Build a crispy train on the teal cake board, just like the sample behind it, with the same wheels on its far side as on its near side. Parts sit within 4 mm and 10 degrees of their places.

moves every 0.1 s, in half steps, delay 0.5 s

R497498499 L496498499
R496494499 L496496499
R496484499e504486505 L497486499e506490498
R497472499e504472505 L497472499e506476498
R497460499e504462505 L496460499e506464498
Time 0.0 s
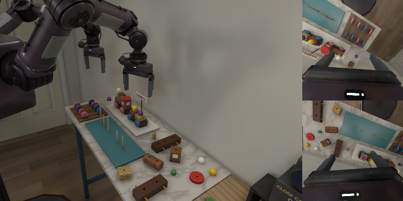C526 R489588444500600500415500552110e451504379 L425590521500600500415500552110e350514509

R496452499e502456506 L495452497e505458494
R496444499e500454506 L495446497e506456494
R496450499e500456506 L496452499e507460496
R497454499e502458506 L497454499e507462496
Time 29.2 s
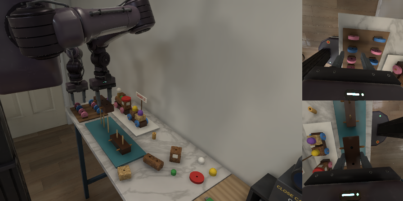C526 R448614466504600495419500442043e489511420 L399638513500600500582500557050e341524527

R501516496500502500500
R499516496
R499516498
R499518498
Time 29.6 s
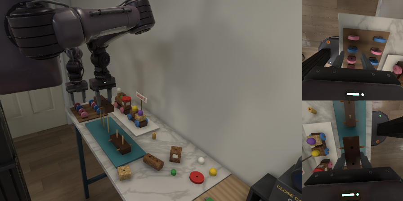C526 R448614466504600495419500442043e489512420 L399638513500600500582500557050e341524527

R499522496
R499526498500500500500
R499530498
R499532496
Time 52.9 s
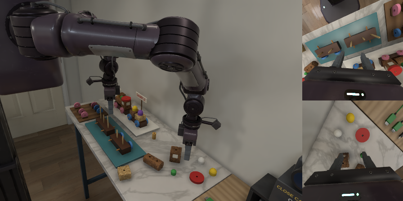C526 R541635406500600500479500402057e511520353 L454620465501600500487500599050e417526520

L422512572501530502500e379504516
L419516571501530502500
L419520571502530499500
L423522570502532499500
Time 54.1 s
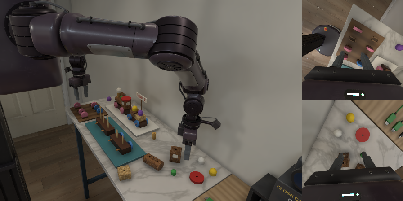C526 R540635406500600500479500402057e511520353 L404629511501600500556500583050e343523528

L494516502500512500500
hold
hold
hold
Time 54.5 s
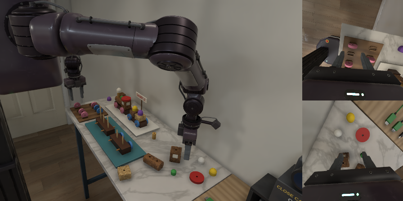C526 R540635406500600499479499402057e511520354 L394635520500600500577500564050e333523523

L499512496500500500497
L501526496500500500496
L499536498
L500540500
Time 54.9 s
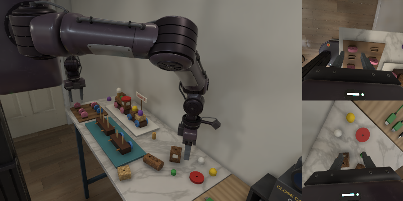C526 R540635406500600499479499402057e511520354 L393638521500600500582500557050e333523523

L497536499
L497528497500500500497
L499514496
L499504498502500499497
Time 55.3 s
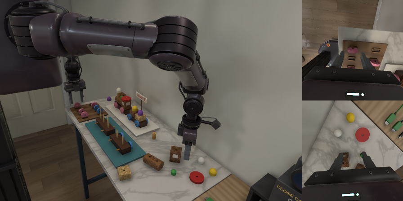C526 R540635406500600499479500402057e511520354 L393642521500600500582500558050e335523524

hold
L499498498500500500497
hold
L500498500500500500497
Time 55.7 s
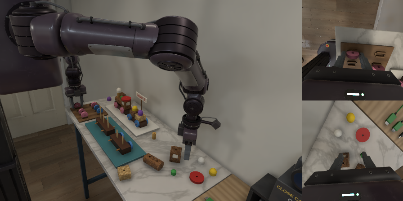C526 R540635406500600499479499402057e511520354 L393649521499600500582501557043e341525527

hold
hold
L497498499500500500497
hold
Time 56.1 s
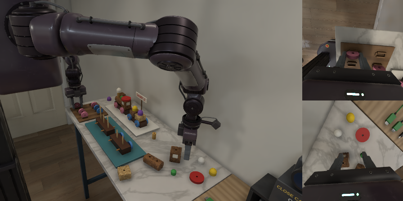C526 R540635406500600499479500402057e511520354 L393650521500600500582500558037e341526527

hold
hold
L499486498500500500497
L499470498500500500496
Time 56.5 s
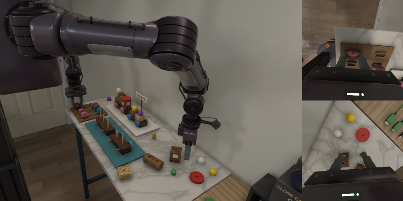C526 R540635406500600499479499402057e511520354 L393649521499600500582500558034e341526527

L499452498500500500508
L499444498500498500500
L503456495500486500500
L509472489500474500508
L519476481500468500500
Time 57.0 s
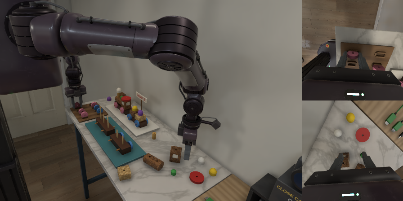C526 R540635406500600499479499402057e511520354 L393648521499600500582501557032e341525527

L534472475500464500508
L546468465500462500500
L555464456500464500500
L565464446500464500500
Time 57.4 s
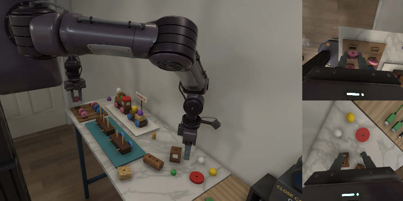C526 R540634406500600500479500402057e511520354 L394638521500600500579500561030e334523524

L572466442500462500500
L578468440500460500500
L581470437500462500500
L584474434500462500500
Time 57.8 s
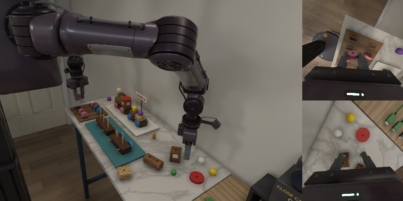C526 R540635406500600499479499402057e511520354 L401632516500600500560500580030e338523526

L584480434500462500500e630506502
L584488434498462501500e631494491
L582492435500462500500e628492479
L579502438500462500500e613504472
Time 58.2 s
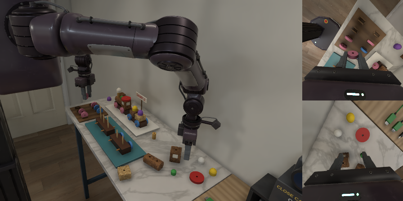C526 R540635406500600499479499402057e511520354 L417625504500600500535500594030e356525532

L576512441499462498500e600516463
L567524446499462498500
L559534453499462498500
L549548462499462498500
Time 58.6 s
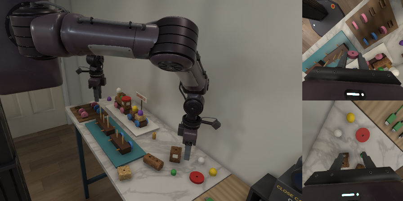C526 R541635406500600499479499402057e511521353 L436621490499600500507500600030e384525533

L539560469499462498500
L525568480499466498500
L514568490499470498500
L503554497502480499500
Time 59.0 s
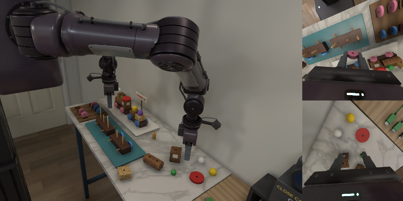C526 R541635406500600500479500402057e511520353 L453623477499600500478499598030e406528526

L497534499500492500500
L498516501499496498500
hold
hold
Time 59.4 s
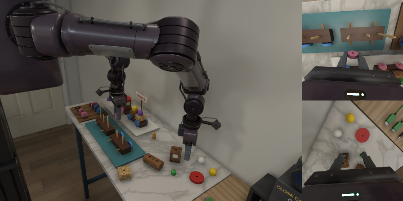C526 R541635406500600500479500402057e511520353 L463636469499600500451500587030e416538518

hold
hold
hold
L497498503
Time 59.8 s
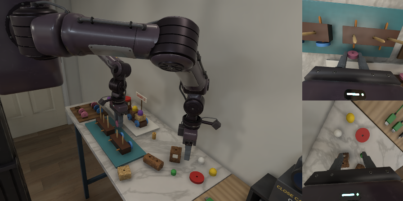C526 R541635406500600500479500402057e511520353 L464645469500600500443500582030e416544516

hold
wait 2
L493510498
L491518497
L490516495
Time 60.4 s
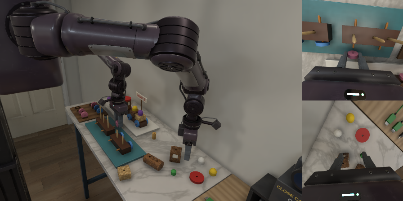C526 R541635406500600500479500402057e511520353 L464645469500600500443500582030e416543516

L487508491
L482502491
L483500493
L485500492
L485498492
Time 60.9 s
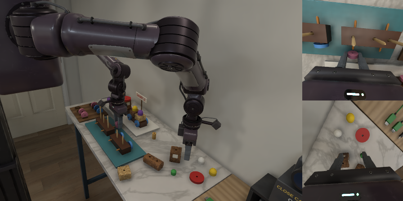C526 R541635406500600500479500402057e511520353 L463647469500600500443500582030e416545516

L490498495
hold
hold
hold
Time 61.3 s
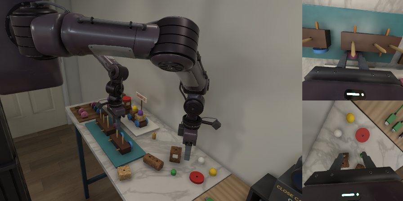C526 R541635406500600500479500402057e511520353 L460648467500600500443500582030e415546516

L496498501500500500519
hold
hold
hold
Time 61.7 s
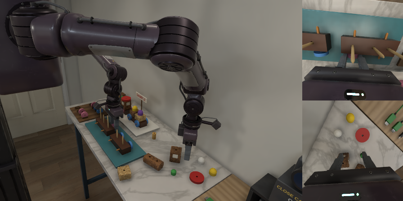C526 R541635406500600500479500402057e511520353 L459648466500600500443500582030e415546516

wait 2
L498492501
L498480501
L501464502
L501450502500502500500
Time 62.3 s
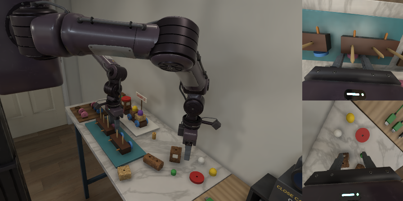C526 R541635406500600500479500402057e511520353 L459648466500600500443500582049e415546516

L499440504500510500500
L494436508500520500500e498460515
L488438514500528500500e493456519
L480442525500534500500e482454524
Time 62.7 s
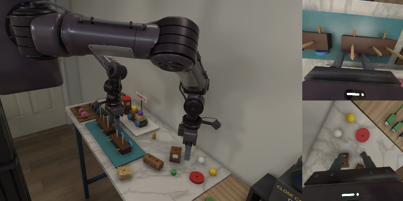C526 R541635406500600500479500402057e511520353 L459645466500600500443500582049e415545516

L473450535500536500500e475442529
L465458544500536500500e463446530
L461468550500536500500e451464530
L457480557501536502500e442472530
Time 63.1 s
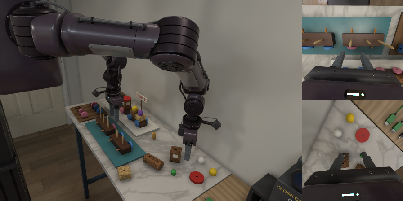C526 R541635406500600500479500402057e511520353 L459632467500600500452500588049e414539519

L452490563501538502500e435476528
L451496565500538500500
L450502568500536500500
L448508570500536500500
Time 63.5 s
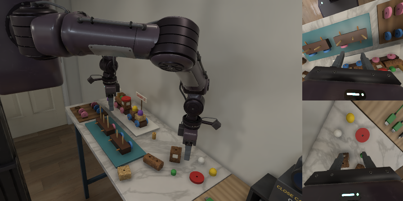C526 R541635406500600500479500402057e511520353 L453622476500600500478500597049e408527525

L448514570500536500500
L448518570500536500500
L450522568500536500500
L451526565500538500500
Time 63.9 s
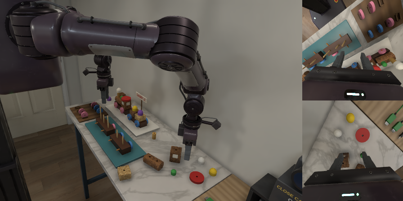C526 R541635406500600500479500402057e511520353 L443620489500600500506500600049e393522532

L456528560502538499500
L458528555502536499500
L464526547500536500500
L470528539500536500500
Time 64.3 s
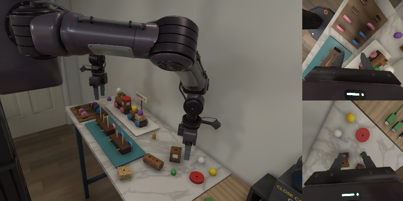C526 R540635406500600500479500402057e511520353 L432623505500600499533501594049e374521534

L476526530500536500500
L484524522502536499500
L491520511502530499500
L495518504500518500500
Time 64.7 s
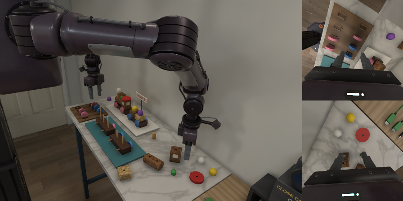C526 R540635406500600500479500402057e511520353 L422630518500600500558500581049e361522533

L497512499
L497504499500502500500
hold
hold
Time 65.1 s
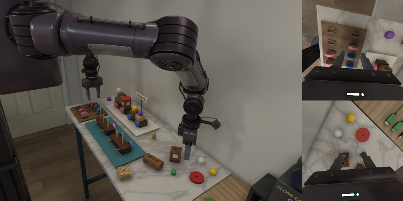C526 R540635406500600499479499402057e511520354 L418636524500600500578500563049e357523533

hold
hold
L501500497
hold
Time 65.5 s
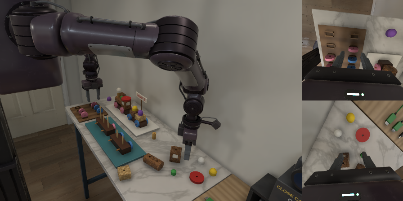C526 R540635406500600499479500402057e511520354 L417638525500600499581501558049e358524533

L499498498
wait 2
L499512498502500499497
L500526500502500499496
L499534498
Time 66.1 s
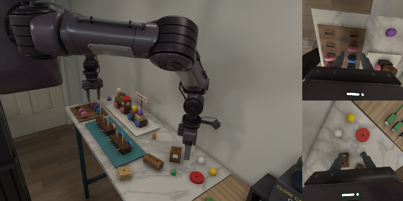C526 R541635406500600499479500402057e511520354 L418638525500600500581501558049e358524533

L500538500500500500497
L497536499
L497528499499500498497
L497514499
L497502499502500499497
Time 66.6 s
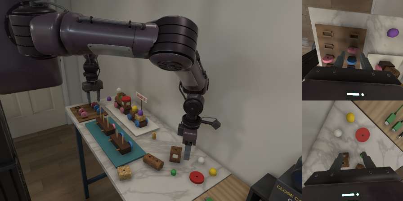C526 R540635406500600500479500402057e511520354 L418642525500600500581500558045e360525533

L499498498
L499498498500502500497
hold
L500498500500500500500
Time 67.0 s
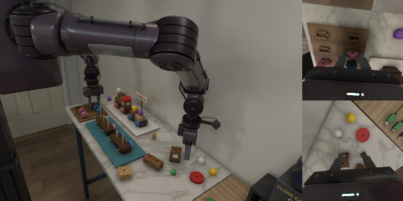C526 R541635406500600499479499402057e511520354 L418649525500600500581500558039e363528533

L499498498500498500497
hold
L497500499
hold
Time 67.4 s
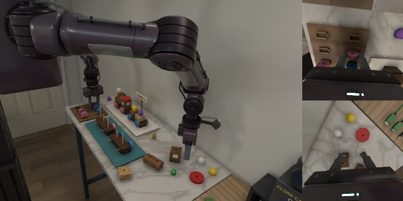C526 R540635406500600500479500402057e511520353 L418649525500600500582500557035e363529533

hold
L499498498500502500497
L499492498500502500496
L497478499
L497462499
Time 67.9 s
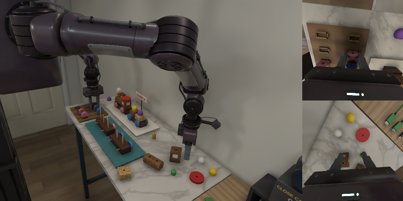C526 R540635406500600499479500402057e511520353 L418649525500600500581500558032e363529533

L497448499
L499450498500492500500
L501470496500480500500
L505484490500472500500
L512488484500466500500
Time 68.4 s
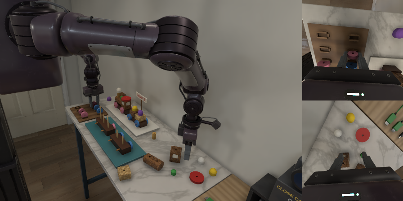C526 R541635406500600499479499402057e511520353 L418647525500600500582500557030e362528533

L518490478500464500500
L523492472500464500500
L527494465500464500500
L532494461500462500500
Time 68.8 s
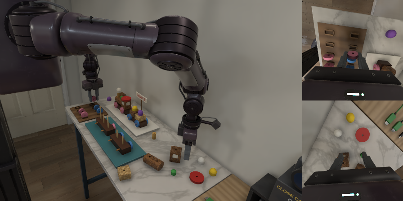C526 R540635406500600500479500402057e511520353 L418638524500600500578500563030e358525533

L535496458500462500500
L536498455500464500500
L538500453500464500500
L539502450500464500500e560512498
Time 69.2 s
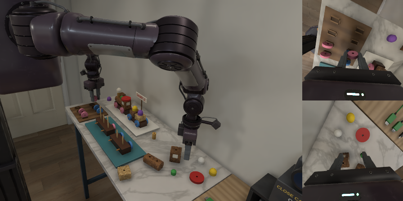C526 R540635406500600499479499402057e511520354 L422636520500600500558500582030e361526533

L539504450499462498500e561514494
L540504452499462498500
L538506453500462500500
L536506455500464500500
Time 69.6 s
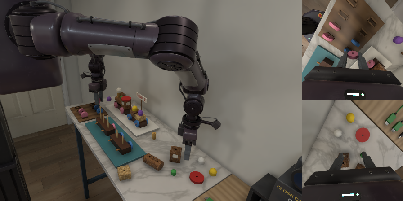C526 R540635406500600499479499402057e511520354 L430635511500600500533500595030e370529534

L535508458500464500500
L530510461500462500500
L527512466499462498500
L520514471499464498500e533514486
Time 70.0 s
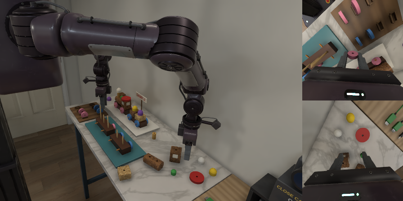C526 R541635406500600500479500402057e511520353 L439637500500600500504500600030e382532533

L516512478500464500500e527514487
L512514486500464500500e517518488
L505516490499472498500
L501516496499482498500
